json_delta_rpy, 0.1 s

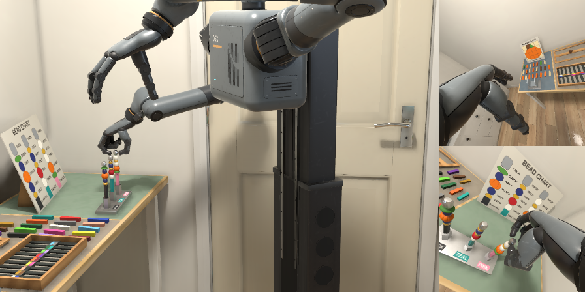R 330 -512 150, 5 -2 -100, 86 -51 5, 10, tips 17 28 107, 26 65 109, 6 44 75, -13 40 67. L 464 274 471, 6 -1 -100, -100 0 -6, 96, tips 17 13 122, 29 -106 123, 6 -107 125, -18 -107 121. Base. Camera 722 1416 639, -36 -90 -23, -93 38 -2

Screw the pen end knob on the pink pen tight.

{"right": {"position": {"x": 0.3, "y": 0.4, "z": 0.3}, "rotation": {"roll": -0.1, "pitch": -0.2, "yaw": 6.1}, "grip": 0.11}}
